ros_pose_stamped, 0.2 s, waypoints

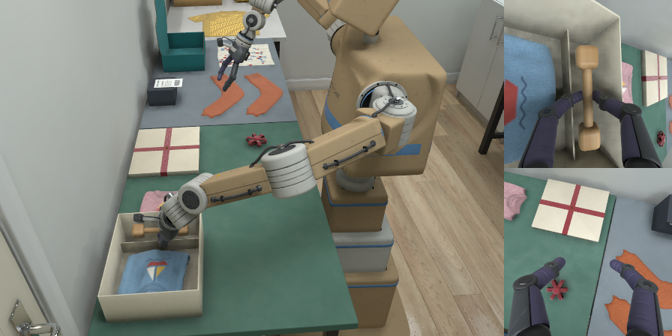R 438 -297 1008, 48 14 -86, 26 -97 -1, 70, tips 0 -44 146, 0 42 146. L 588 285 865, 38 -51 -77, 4 -82 57, 9, tips 0 13 145, 0 -13 146. Base. Camera 346 1116 1694, 0 -80 -60, -100 1 -1
right_pose: {position: {x: 0.4380, y: -0.2966, z: 1.0085}, orientation: {x: -0.957, y: -0.124, z: -0.258, w: 0.040}}
right_gripper: {position: 0.0697}
right_thumb: {thumb_x: 0.0000, thumb_y: -0.0439, thumb_z: 0.1464}
right_index: {index_x: 0.0000, index_y: 0.0424, index_z: 0.1465}
left_pose: {position: {x: 0.5881, y: 0.2849, z: 0.8645}, orientation: {x: 0.938, y: 0.076, z: 0.177, w: 0.287}}
left_gripper: {position: 0.0087}
left_thumb: {thumb_x: 0.0000, thumb_y: 0.0126, thumb_z: 0.1454}
left_index: {index_x: 0.0000, index_y: -0.0126, index_z: 0.1465}
base: {forward: 0.0000, left: 0.0000, turn_left: 0.000}

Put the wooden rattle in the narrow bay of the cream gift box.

right_pose: {position: {x: 0.4378, y: -0.2965, z: 1.0086}, orientation: {x: -0.957, y: -0.124, z: -0.258, w: 0.040}}
right_gripper: {position: 0.0702}
right_thumb: {thumb_x: 0.0000, thumb_y: -0.0444, thumb_z: 0.1464}
right_index: {index_x: 0.0000, index_y: 0.0426, index_z: 0.1466}
left_pose: {position: {x: 0.5877, y: 0.2824, z: 0.8616}, orientation: {x: 0.938, y: 0.077, z: 0.177, w: 0.287}}
left_gripper: {position: 0.0000}
left_thumb: {thumb_x: 0.0000, thumb_y: 0.0062, thumb_z: 0.1427}
left_index: {index_x: 0.0000, index_y: -0.0028, index_z: 0.1426}
base: {forward: 0.0001, left: -0.0002, turn_left: 0.000}
